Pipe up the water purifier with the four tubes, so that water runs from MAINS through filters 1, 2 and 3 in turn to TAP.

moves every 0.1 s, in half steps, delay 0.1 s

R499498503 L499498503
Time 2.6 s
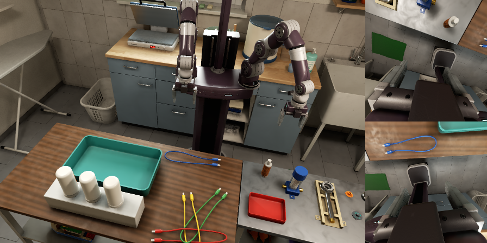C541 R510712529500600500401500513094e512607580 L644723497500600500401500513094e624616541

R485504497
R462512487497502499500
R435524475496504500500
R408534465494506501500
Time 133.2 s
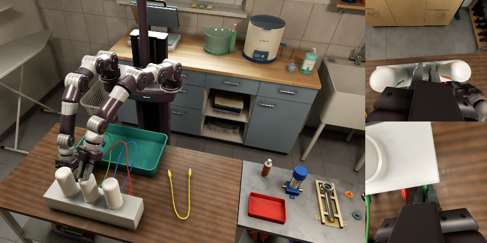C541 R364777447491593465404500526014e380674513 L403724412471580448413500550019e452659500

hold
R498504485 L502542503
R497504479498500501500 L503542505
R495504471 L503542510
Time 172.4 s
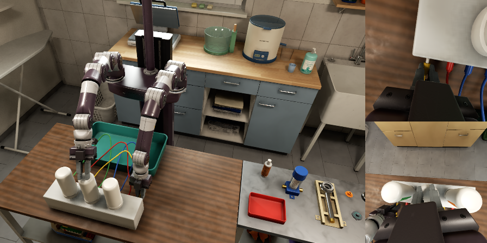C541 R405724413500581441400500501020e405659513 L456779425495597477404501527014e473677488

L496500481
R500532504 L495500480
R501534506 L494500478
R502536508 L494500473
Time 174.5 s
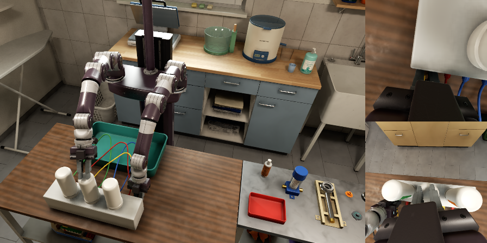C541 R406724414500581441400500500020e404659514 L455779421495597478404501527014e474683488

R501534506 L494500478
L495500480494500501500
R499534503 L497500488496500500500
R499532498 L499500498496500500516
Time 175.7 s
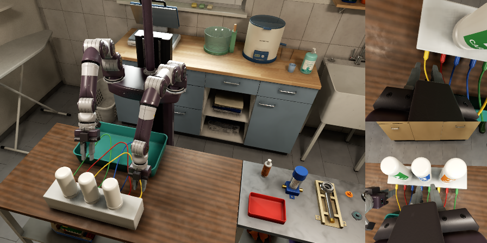C541 R403721439498584446400500504023e405637528 L457762430494597477404501526030e474662491

R475540625520512498500 L507430595500498500500
R476538627520512498503 L504436604
R476536630518512499500 L504448611500498500500
R476536630518512499500 L503460616
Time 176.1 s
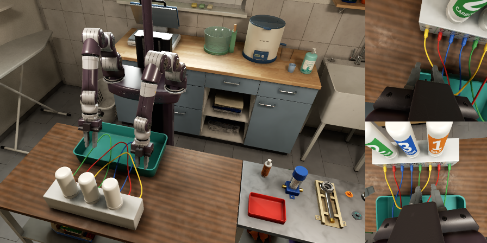C541 R398730466495590457401501512026e403628538 L458747451494597475403501525030e475638504

R476538630518512499500 L499474618
R478538626517510497504 L497488615
R480536622517510497500 L496494613502498499500
R484530613517510497500 L494496610500498500500
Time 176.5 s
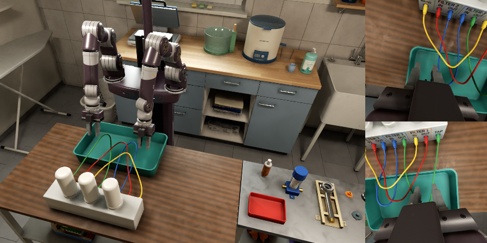C541 R393738494494595468402501520030e401624547 L458742476494597475403501524030e476625519

R494518589511506498500 L496500593
R503508561 L500502567
R505504532503502501500 L500502537
L500502512
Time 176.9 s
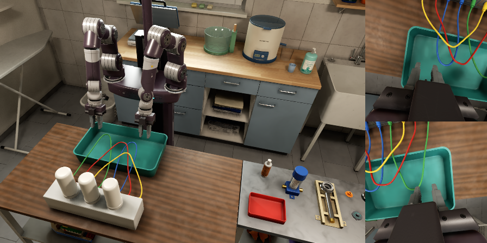C541 R393741511494596474403500524030e400624556 L458741494494596474403501524030e478624535

R500500500
hold
hold
hold
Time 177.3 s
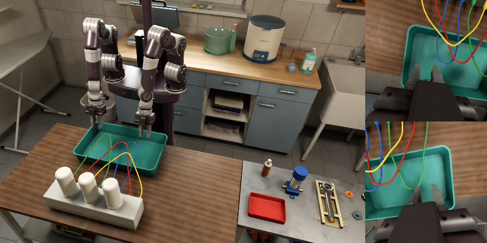C541 R393742511494597475403500524030e400623556 L458741493494597475403500524030e478624535

L503498505
R501498506 L503498505
hold
R501498502
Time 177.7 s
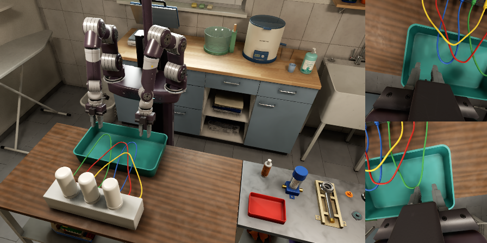C541 R393741511494597475403500524030e400623556 L458741494494597475403500524030e478624535

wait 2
B498500500
B490500500
L500498504 B477500500
B463500500
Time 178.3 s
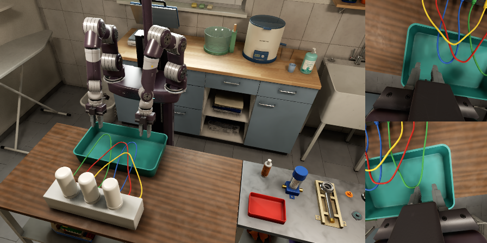C541 R393742513494597475403500524030e402623561 L458742496494597475403500524030e479623540

L504494514 B451500500
B444499500
B442499500
B444500500
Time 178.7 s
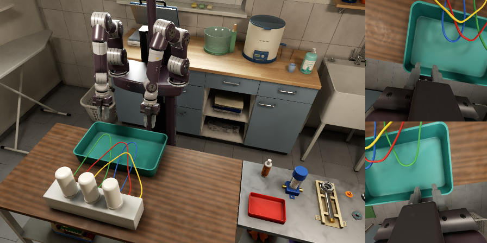C541 R399741536494596474403500524030e408623585 L464741519494597475403500524030e485623564

B451500500
B460500501
B472500501
B486500500
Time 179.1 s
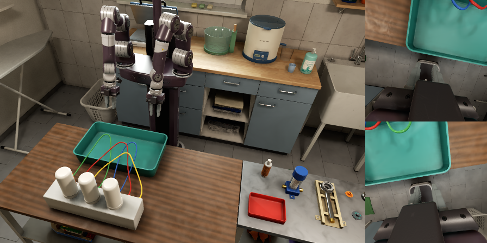C541 R404741554494596474403500524030e412623599 L469741538494597475403500524030e489624578

hold
hold
hold
hold
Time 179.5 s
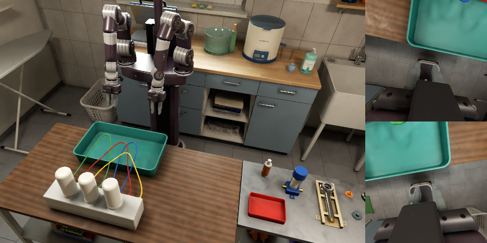C541 R405741557494597475403500524030e412623602 L470741540494597475403500524030e490624581

hold
hold
hold
hold
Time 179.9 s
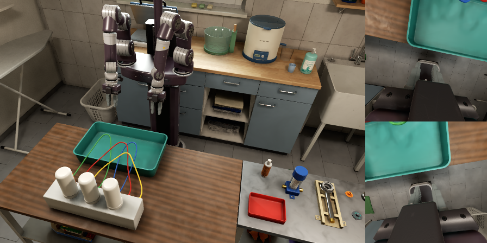C541 R405741557494596474403500524030e412623602 L470741541494597475403500524030e490624581

hold
R500522500504500500500 L500522500504500500500
R501546502508500498500 L501546502508500498500
R499568498510500497500 L501568497511500496500
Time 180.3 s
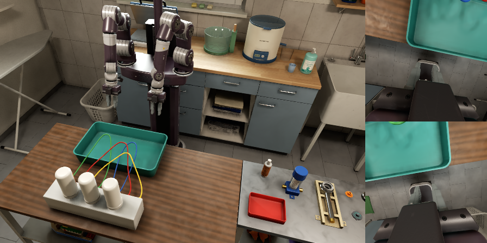C541 R405745557494597477403500524030e412627597 L470745540495597477403500524030e488627577

R498584497514500496500 L498584497514500496500
R500590496516500495500 L498590497515500498500
R501592497514500496500 L501592497515500498500
R499588498514500496500 L500590496514500496500
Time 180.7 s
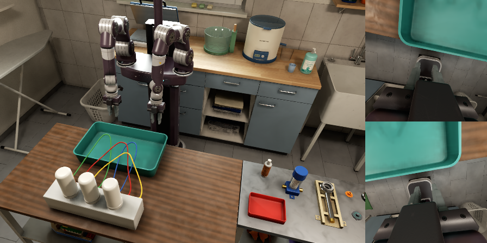C541 R404761556497599486403500524030e409638584 L470761539497599487403501524030e482638566

R500578496512500497500 L499580494512500497500
R495550480509500499500 L493550481509500499500
R492520466 L490520467
R492506466 L493506465
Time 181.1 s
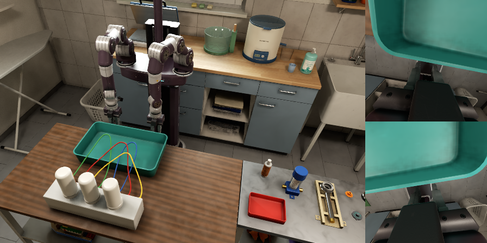C541 R404778553499600496403500524030e406652570 L469778537500600497403500524030e475652550

R493500467 L495500468
R494496469499500498500 L494496469
R494496466e492500470 L492496466e504504495
R493498465e496498477 L492498463e506510490
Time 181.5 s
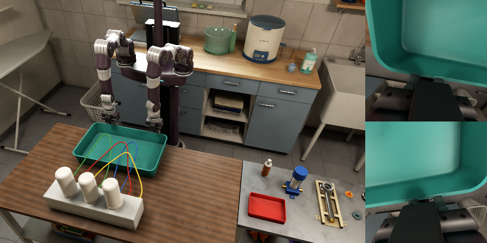C541 R402779546499600496403500524030e405654566 L467779529500600496403501524030e474653546

R493502465e497510488 L494500462e504506495
R494498462e500506496 L493498465e505512493
R493496465e500510496 L493496465
R492496463 L492496463
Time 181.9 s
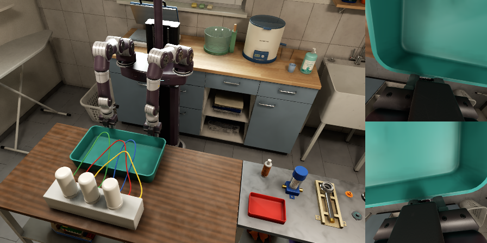C541 R400779537499600497403500524030e404656562 L465779520500600497403500524030e475656543

R493498465 L492498463
R493498465 L493498465
R493498465 L494496462
R497498474 L495496471
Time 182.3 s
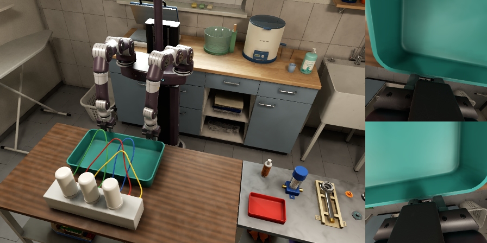C541 R399779531500600496403500524030e403658561 L464779514500600497403501524030e476658542

R499498487
R500498496
hold
hold
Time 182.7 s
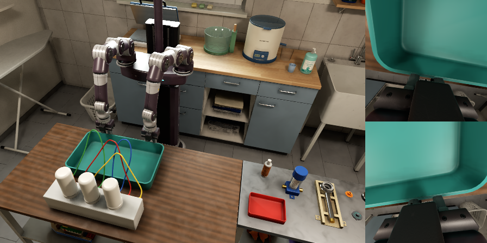C541 R398779528499600496403500524030e403659560 L464779511500600497403500524030e476659541

hold
hold
hold
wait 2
R504496514 L503496512
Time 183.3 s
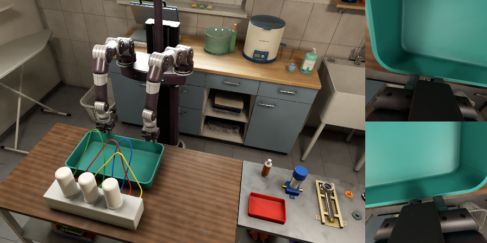C541 R398779528499600496403500524030e403659560 L464779511500600496403500524030e476659541

R508494530503500501500 L507494528502500499500
R511488542 L511488542
R513480550 L513480550503500501500
R514460552502500499500 L514460552503500501500
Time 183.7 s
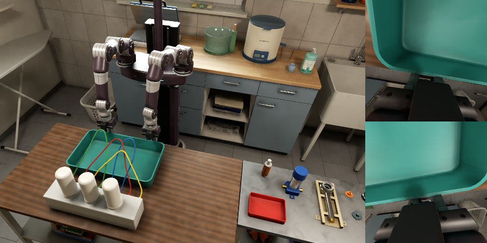C541 R399778532499600497403500524030e404656561 L465778515500600497403501524030e476656543

R513442550 L513440550
R513430546 L511430547503500498500
R512424544504500500500 L512424544
R511422542 L511422542
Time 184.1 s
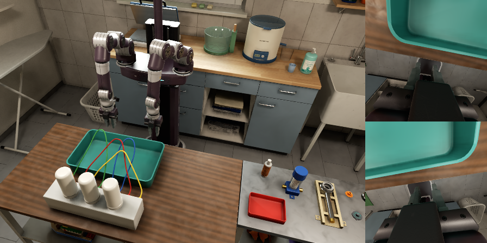C541 R403764544499600498403500524030e406639570 L468764527500600499403500524030e479639551

R510424541 L511424542
R508438534 L509438536
R507454524 L506456527
R505476513 L503478512
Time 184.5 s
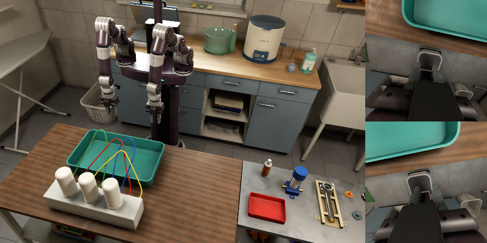C541 R404751551499600499403500524030e408629578 L470751534500600498403500524030e482629559

R502492503502500499500 L502492503
L501498502502500499500
hold
R498498501500500500496 L502498499500500500497
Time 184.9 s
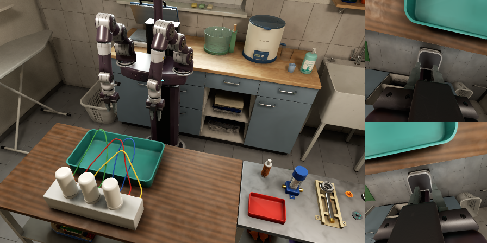C541 R405748553500600499403500524030e408626580 L470748536501600499403501524030e482626561

R483500487496498500500 L509500483497502502500
R465504467490494503493 L517504462492504502494
R444508442484492505500 L526506437488508503500
R428512424477490504494 L533508416482510506494
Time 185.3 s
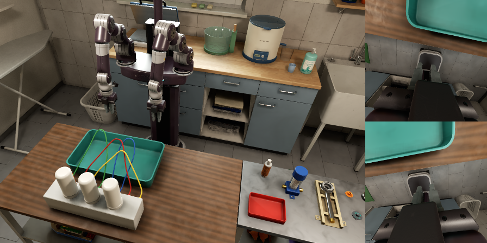C541 R401748549499600496402500522019e406628580 L472748532500600497403500525021e484627559

R423512415472488504500 L535510404478512506500
R425510410471488505495 L533510400476512507495
R430510407468488505500 L528508401476512507500
R435510404465486504500 L524508398474514508500
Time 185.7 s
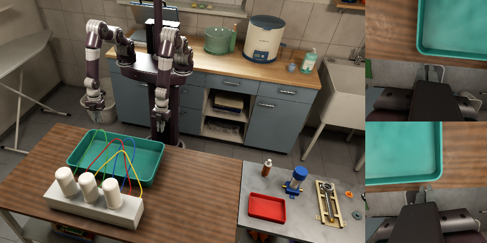C541 R384751530498597478401501514006e396634576 L478751511494598483406500534010e491632552

R442508400465486504500 L518508395474514511500
R450506402467488503494 L515508394472514512490
R461502421471490503500 L510506397470514513500
R474500448479494500500 L505502405472512512500
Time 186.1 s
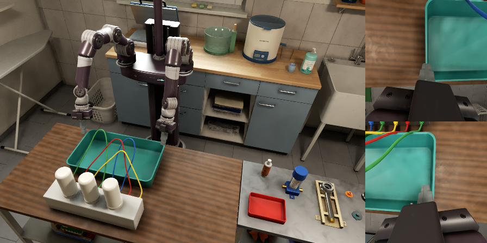C541 R370755507499588453400500503000e388651575 L482754485482592465410500545000e499645544

R488498472488498500500 L504500426478510510500
L501498451485506506500
L500498477491502505500
R501496502498500501500 L500498496
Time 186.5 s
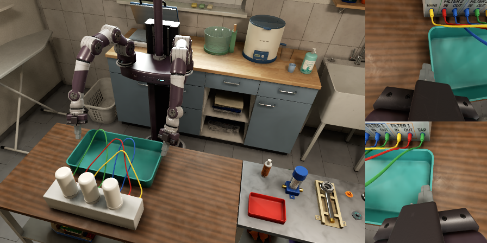C541 R367755501500585447400501501000e387654575 L483755471475586455413501550000e502652543

hold
hold
hold
hold
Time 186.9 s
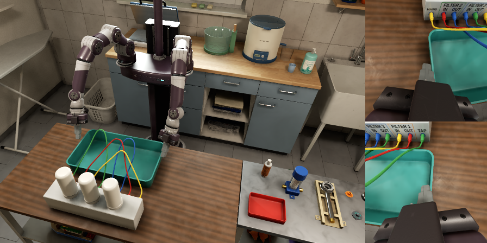C541 R367755501500585447400500501000e388654575 L483755470474585454413500550000e502654543

R501500502 L500498500
hold
hold
hold
B503500500
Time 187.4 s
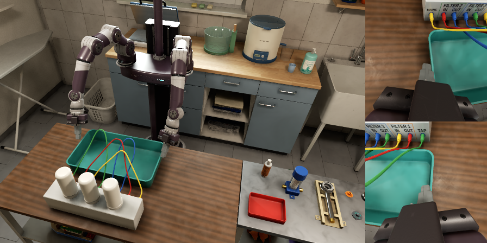C541 R367755501500585447400500501000e387655575 L483755470474585454413500550000e502654543

B512499500
B525497500
B537496500
B545495500
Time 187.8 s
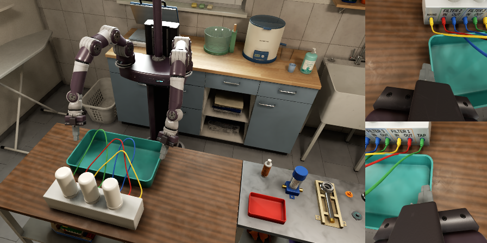C541 R365754495499584446400500501000e385655570 L480754464473584453413500550000e500654538

B549494500
B549494500
B544495500
B536497500
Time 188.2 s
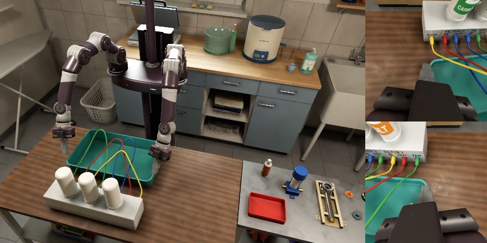C541 R357756473500585447400500501000e378655550 L472755442474585454413500550000e492654518

B526498500
B514498500
hold
hold
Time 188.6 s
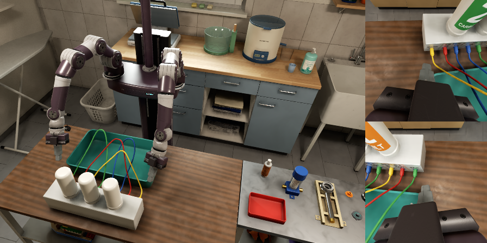C541 R353755464500585447400500501000e374654539 L469755433474585454413500550000e488653507

hold
hold
hold
hold
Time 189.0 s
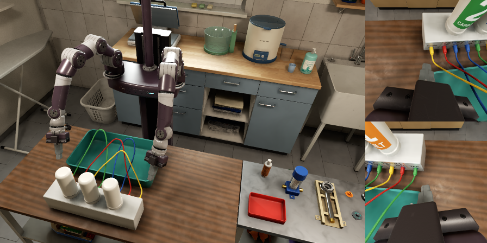C541 R354755466500585447400500501000e374655539 L469755434474585454413500550000e488654507

hold
hold
hold
R503500501 L498502501
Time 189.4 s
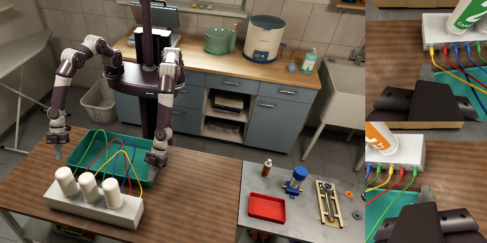C541 R353755465500585447400500501000e374655539 L469755434474585454413500550000e488654507

R511514487 L491516492
R521530472 L480530481
R530544460 L472544475
R534548450 L466548469
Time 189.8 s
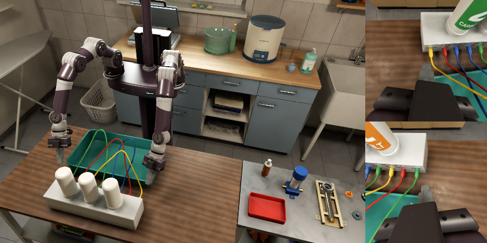C541 R357761459500585447400500501000e375661534 L464761430474585454413500550000e485660503

R535552449 L465548467
R534548450 L469544467
R521534456 L476534470
R505516465 L482520473
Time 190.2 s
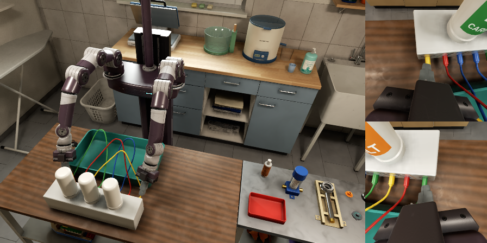C541 R363771449500585447400500501000e378671527 L458771423474585454413500550000e482670499

R497504474 L487508477
R495498480 L492502482
R493498476 L494500478
R493498467 L493500472
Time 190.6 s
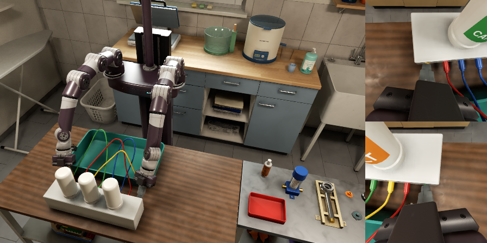C541 R363772445500585447400501501000e378677524 L456773420474585454413500550000e480677497

R491500461 L492500466
R498508492502500499510 L499508494502500499500 B500500500
R499510494502500499505 B500500500
L498510497500500500500 B500500500
